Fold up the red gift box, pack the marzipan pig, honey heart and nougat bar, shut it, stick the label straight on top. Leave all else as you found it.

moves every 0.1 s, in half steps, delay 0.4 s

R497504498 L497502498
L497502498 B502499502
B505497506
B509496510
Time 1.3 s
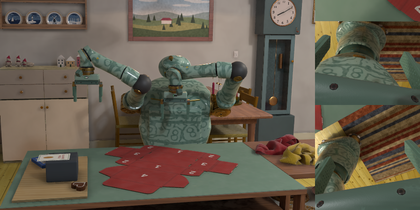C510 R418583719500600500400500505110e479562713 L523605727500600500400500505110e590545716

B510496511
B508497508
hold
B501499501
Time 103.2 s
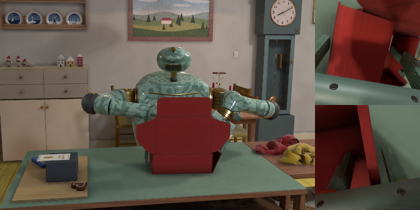C510 R496633632494591458401488490044e428579673 L551612637448573456421439493110e628589705

L498504493500500500466
hold
hold
hold
hold
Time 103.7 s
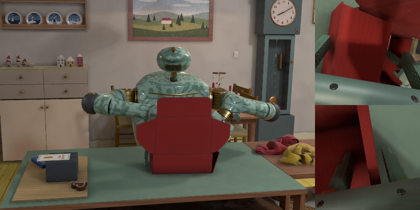C510 R496633632494591458401488490044e428579672 L550612637446569453424436493110e630591706

hold
L506514495502500487460
L515522496504500475460
L512524497503500470460
L508524496504502468481
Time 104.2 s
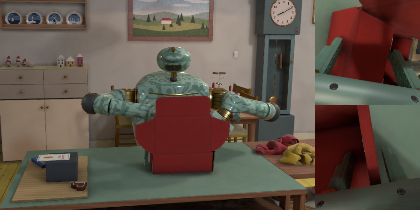C510 R496633632494591458401488490044e428579673 L550612637446569452424436494076e630591706

L504522495505500466500
L498520496504500465500
L495520496504500465500
L496520495504500465500
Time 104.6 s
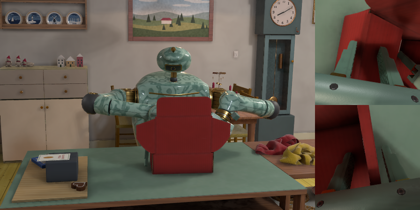C510 R496633632493591458401488490044e428579672 L553616637459579454413451493024e628588705

L496520495504500465500
L496520495502500467500
L496528495502500474500
L498536493502500481500
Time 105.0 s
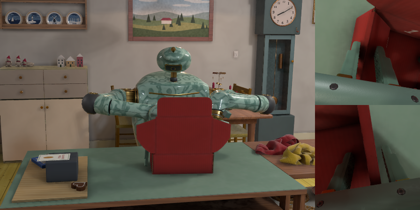C510 R496633632493591458401488490044e428579672 L554618637481588456404475492024e621581699

L498542493503500490500
L499546494502498494500
L506542495502500491500
L513536492502500484500
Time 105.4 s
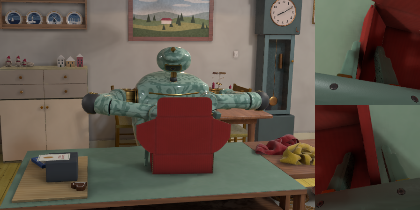C510 R496633632493591458401488490044e428579672 L553623637500590457400497492024e613576695

L519528492502500477500
L520520490503500472500
L517520490504498478500
L513522492502498487500
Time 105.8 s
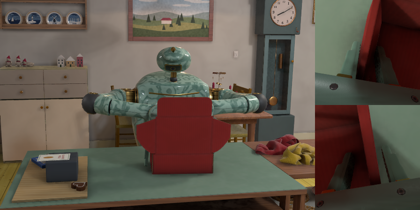C510 R496633632493591458401488490044e428579672 L554629637507590458400504492024e610579693

L510530493502500491500
L510536493
L510536493
hold
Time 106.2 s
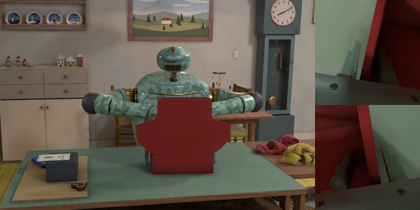C510 R496633632493591458401488491044e428579672 L557632637520589459402518492024e606577691

L512528491
L512528491
hold
hold
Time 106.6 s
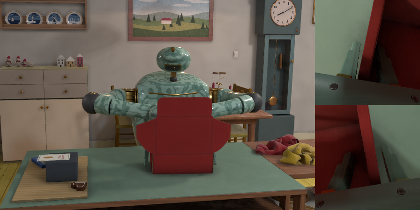C510 R496633632493591459401488491044e429579672 L557633637522589460402520493024e605578691

L512530491
L512534491
L512538491
L512540491
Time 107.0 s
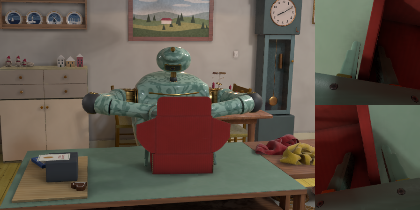C510 R496633632493591459401488491044e429579672 L557633637522589460402520493024e605578691

hold
hold
R494508491496500499512 L510522490497498500532
R493496490496500502500 L508502489496498505500
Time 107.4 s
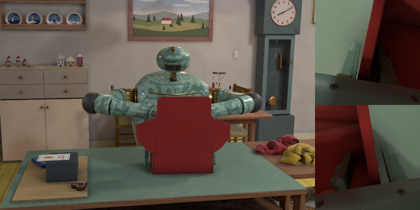C510 R496633632493591459401488491044e429579672 L557633637521589460402520493024e605578691

R492480487 L507480490495498506500
R493462490 L499458494496500509500
R494444495 L497436498497502508500
R497434498498502499500 L497430498
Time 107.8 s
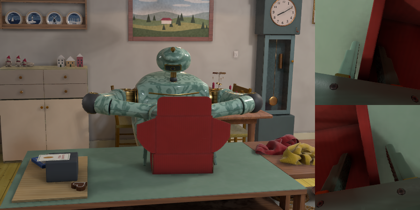C510 R496633632493591459401488491056e429579672 L557634637520590461402519493027e605578691

R501436498504502498500 L495434496503500502500
R504442501510502497500 L490442500508498503500
R514462508518502499500 L478462506516498505500
R525484516526502499500 L467482510526498505500
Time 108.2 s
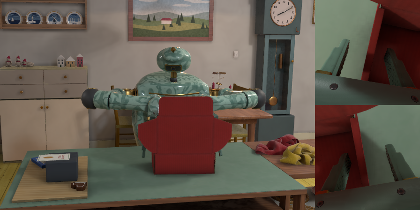C510 R495622631492590457401487491056e428574673 L558622636515590459401513492056e609574693

R531494518530504500500 L463492512531496506500
R527494518528504499500 L466494512528496506500
R514498511518502499500 L478496506518498503500
R504504501
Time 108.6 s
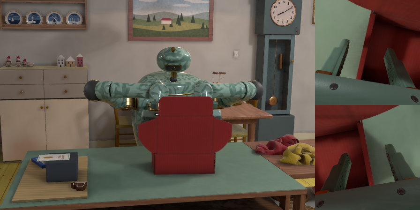C510 R498610633493594466401489492056e430565674 L555611638513594467401511492056e606565694

hold
hold
hold
hold
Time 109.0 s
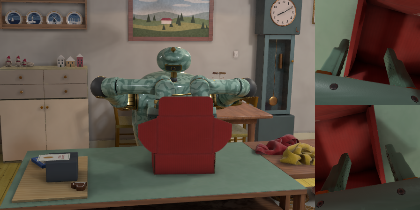C510 R502608637493598482401491492056e438561673 L549609641510598484401509491056e597562692

R497504498 L498504496
R496504499 L498504499
hold
hold
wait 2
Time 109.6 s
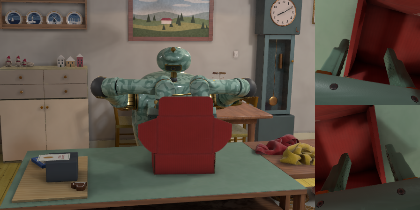C510 R503608636493598482401491492056e438562673 L549609641510598484401509491056e597562692

Le528488513
Le524472518
R487502498501504498490 L501494496499504502500
R466496499501514498500 L505478496498510503500
R443496500501524496500 L514474498496518505500
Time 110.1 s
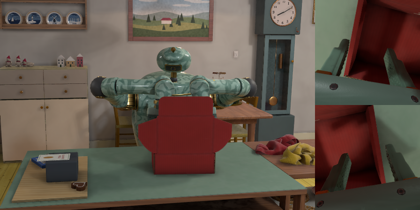C510 R502608637493598482401491492056e437561673 L549609641510598484401509491056e597562692

R424500501502530494500 L521478498495526506500
R416504502504534495500 L526484499494530508500
R414504501504536495500 L528486499494532508500
R414504501504538495500 L528486499494534508500
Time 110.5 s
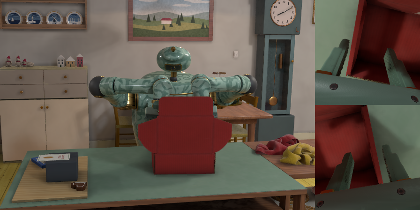C510 R499607637493598483400492497046e435561674 L550606641508598482400508495056e598558694

R414504501504538495500 L526486499494534508500
R414504501502536497500 L527486500494532508500
R414506501502536497500 L527486500494532508500
R414504501504536495500 L526486502492532507500
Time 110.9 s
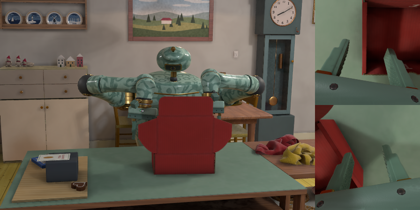C510 R482607638493599486402496522046e421560680 L556601642498597477401502517056e609560697

R414504501504536495500 L526486502494532508500e554530531
R416504499504536495500 L527484500494532508500e550530530
R417504500504536495500 L527484500494532508500
R417504500502536497500 L526486502494532508500
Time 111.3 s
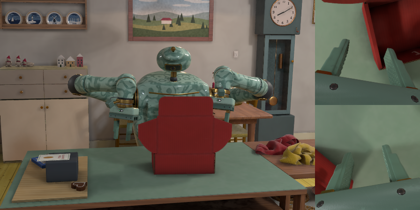C510 R463607639493599490412499548046e409561688 L562598643485595474409497542056e619565701

R414504501502536497500 L526484505494532508500
R414504501504536495500 L528484503494532508500
R416506499504536495500 L529484502494532508500
R417506497502536497500 L526486502494534508500
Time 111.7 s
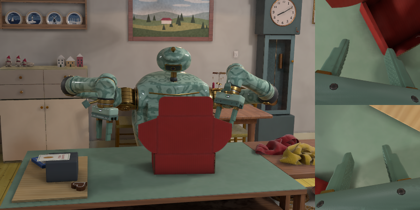C510 R447607640495600494427500568046e400564697 L568594644475593474420495560056e626571704

R416506499502536497500 L528486503494534508500
R424522498502532497500 L526486505494532508500
R440556497502524497500 L526484505494532508500
R461576496501516498500 L528484503492532507500
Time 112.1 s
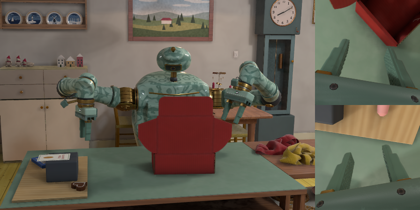C510 R428607641497600497449501586046e393567704 L574590645462590477438494579056e630574707

R482574497 L528486503492532507500
R495552496 L529484504494532508500
L528486503494530508500
R499508494 L519492502494522505500e513510512
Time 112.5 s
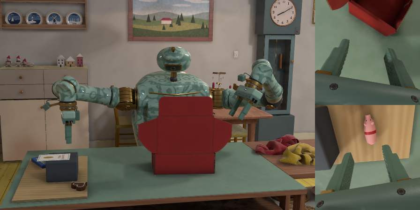C510 R410612641500600500474500597046e390571708 L581585647450585485464496593056e632576709

R498506496501500498500
hold
R498504496
L498504496
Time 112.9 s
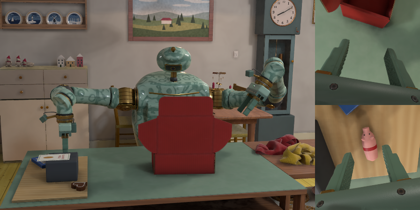C510 R408623641500600500477500597046e388575709 L588581649442581493488500599056e632575709

hold
hold
R499506494
hold
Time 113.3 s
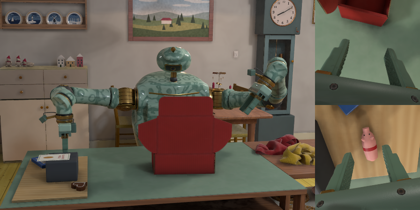C510 R408623642500600500477500597046e388575709 L589581649441581494492501600056e632576709

hold
R497520498500498500500
R497536500500496500500
R498538499500496500500
R498534496
R498532496
R498532496
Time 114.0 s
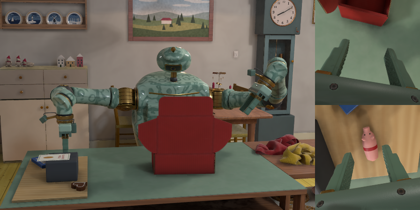C510 R408623641500600500477500597046e388576709 L589581649442581494492501600056e632576709

R498522496
hold
hold
hold
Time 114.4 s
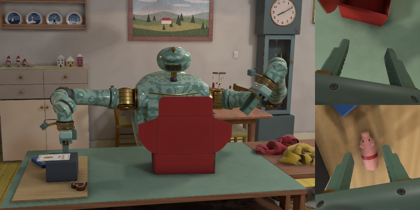C510 R408631642500600500474500597046e388578710 L589581649442581494492501600056e632576709

R498504496501500498497
R498504496501500498496
R498504496500500500500
R498506496500500500497
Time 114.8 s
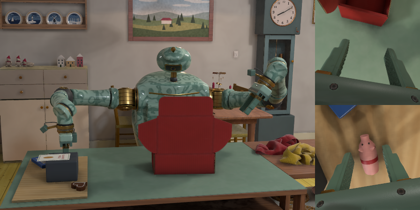C510 R408633642500600500475500597046e388578710 L589581649442581494492501600056e632576709

hold
R498506496500500500497
hold
R498504496500500500497
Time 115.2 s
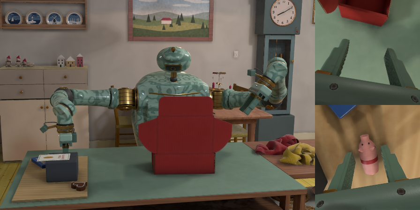C510 R408633642500600500475500597042e388578710 L589581649442581494492501600056e632576709

hold
R498504496501500498497
hold
R498506496500500500497
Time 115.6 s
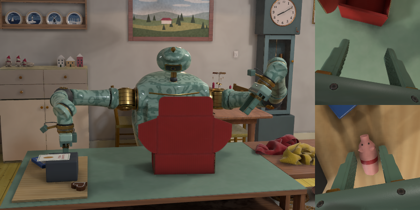C510 R408633642500600500475500597033e388578710 L589581649442581494492501600056e632576709

hold
R498506496500500500497
hold
R498504496503500500497
